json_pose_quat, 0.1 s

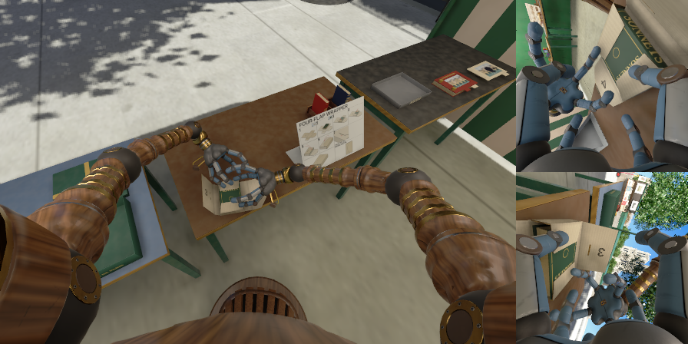R 553 145 119, -26 95 -19, 46 29 84, 160, tips 0 -90 178, 90 0 179, 0 90 179, -90 -1 179. L 634 167 90, -47 -70 -54, -39 71 -59, 132, tips 0 76 178, 76 0 179, 0 -75 179, -75 0 178. Base. Camera 107 7 948, 55 5 -84, 9 -100 0
{"right": {"position": [0.553, 0.145, 0.119], "rotation": [0.250, -0.107, -0.763, -0.587], "gripper": 0.160, "thumb": [0.000, -0.090, 0.178], "index": [0.090, 0.000, 0.179], "middle": [0.000, 0.090, 0.179], "ring": [-0.090, -0.001, 0.179]}, "left": {"position": [0.634, 0.167, 0.090], "rotation": [0.310, 0.090, -0.872, 0.369], "gripper": 0.132, "thumb": [0.000, 0.076, 0.178], "index": [0.076, 0.000, 0.179], "middle": [0.000, -0.075, 0.179], "ring": [-0.075, 0.000, 0.178]}, "base": [0.000, 0.000, 0.000]}

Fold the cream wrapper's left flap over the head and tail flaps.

{"right": {"position": [0.564, 0.147, 0.109], "rotation": [0.294, -0.158, -0.754, -0.565], "gripper": 0.166, "thumb": [0.000, -0.095, 0.177], "ring": [-0.091, 0.000, 0.179]}, "left": {"position": [0.633, 0.167, 0.086], "rotation": [0.305, 0.085, -0.871, 0.376], "gripper": 0.143, "thumb": [0.000, 0.087, 0.178], "ring": [-0.075, 0.000, 0.179]}}
